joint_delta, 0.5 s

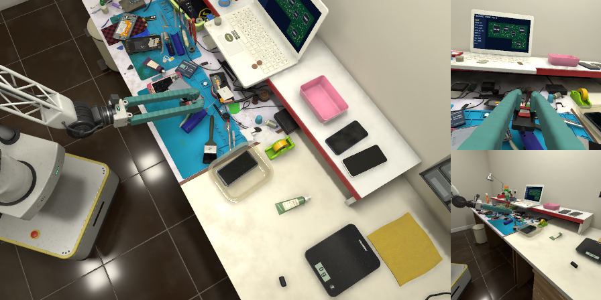R joints -26 14 142 -16 -48 8, 790 446 130, 75 59 -31, 62 -79 -2, 22. Torso joints 164. Camera 1048 -115 1179, -8 35 -93, 96 27 1

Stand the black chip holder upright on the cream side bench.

R644511478297481588495
